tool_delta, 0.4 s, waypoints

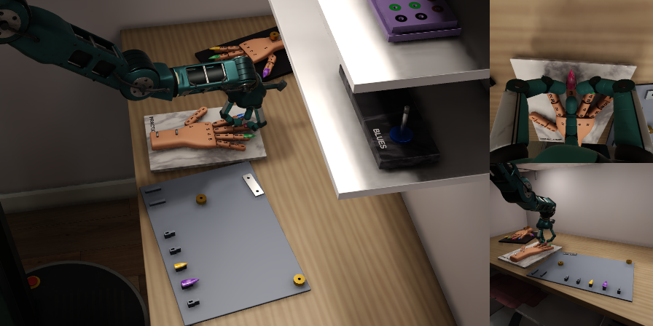R 7 1353 1454, -4 100 1, -29 0 -96, 18, tips 0 -18 136, 15 9 136, -15 9 137. Base. Camera 1389, 0 72 70, 100 0 0

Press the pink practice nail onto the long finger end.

R503497500499504500489t500505500i496498500m505497500 B500500500
